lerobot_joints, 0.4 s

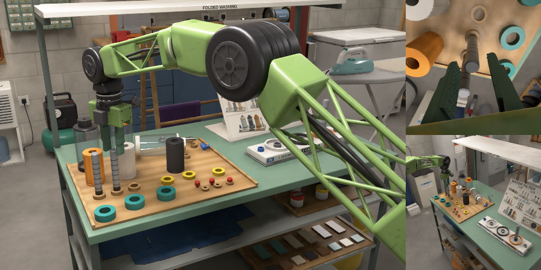R joints -17 54 51 0 75 79, 1057 311 135, 0 0 -100, -88 -48 0, 38. Torso joints 546. Base. Camera 59 569 592, 82 -43 -38, -47 -88 0
{"j1.pos": -17.3, "j2.pos": 54.4, "j3.pos": 50.5, "j4.pos": 0.1, "j5.pos": 75.1, "j6.pos": 78.8, "grip.pos": 36, "t1.pos": 546.0, "forward.pos": 0.0, "left.pos": 0.0, "turn_left.pos": 0.0}

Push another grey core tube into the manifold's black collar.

{"j1.pos": -17.3, "j2.pos": 56.0, "j3.pos": 54.4, "j4.pos": 0.1, "j5.pos": 69.6, "j6.pos": 78.8, "grip.pos": 36, "t1.pos": 546.1, "forward.pos": 0.0, "left.pos": 0.0, "turn_left.pos": 0.0}
